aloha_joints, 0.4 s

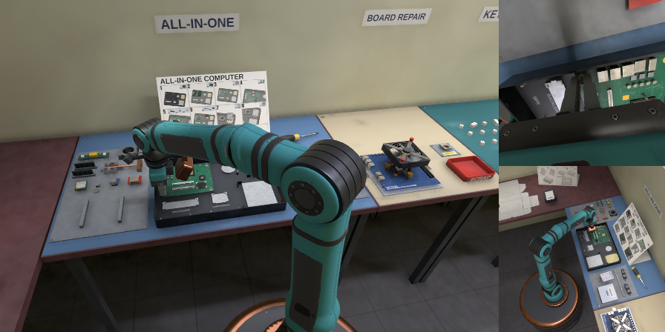R joints -46 1 110 0 69 128, 468 421 30, 0 0 -100, 99 14 0, 8. Camera -293 213 786, 75 -8 -65, -7 -100 3
[-0.801, 0.016, 1.920, 0.002, 1.203, 2.234, 0.07]

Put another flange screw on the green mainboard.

[-0.802, 0.021, 1.930, 0.002, 1.188, 2.235, 0.05]
